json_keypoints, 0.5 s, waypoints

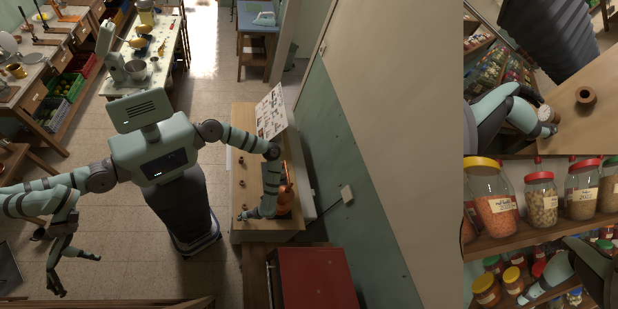R 362 -320 595, 73 30 -61, 39 -92 2, 81, tips 13 -10 103, 18 89 104, 3 90 105. L 344 268 53, -6 2 -100, 36 93 0, 44, tips 13 -11 104, 18 -67 105, 3 -68 105. Base. Camera 588 -17 1245, -45 31 -84, 51 86 4
{"right": {"points": [273.9, -356.4, 668.0, 342.1, -274.0, 594.0, 381.7, -366.5, 596.0], "thumb": [12.6, -10.3, 103.3], "index": [17.8, 89.0, 104.3], "middle": [3.4, 89.6, 105.3]}, "left": {"points": [351.8, 265.1, 172.9, 355.6, 297.6, 53.2, 332.6, 238.4, 53.2], "thumb": [12.8, -11.3, 104.3], "index": [17.5, -67.2, 104.9], "middle": [3.3, -67.7, 105.1]}, "base": [0.0, 0.0, 0.000]}

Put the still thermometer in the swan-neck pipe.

{"right": {"points": [273.8, -356.3, 668.2, 342.1, -274.0, 594.2, 381.7, -366.4, 596.2]}, "left": {"points": [351.8, 264.9, 173.0, 353.2, 291.4, 53.3, 334.9, 244.2, 53.3], "thumb": [12.9, -18.0, 104.3], "index": [17.5, -60.1, 104.9], "middle": [3.3, -59.6, 105.1]}, "base": [0.1, -0.1, 0.000]}
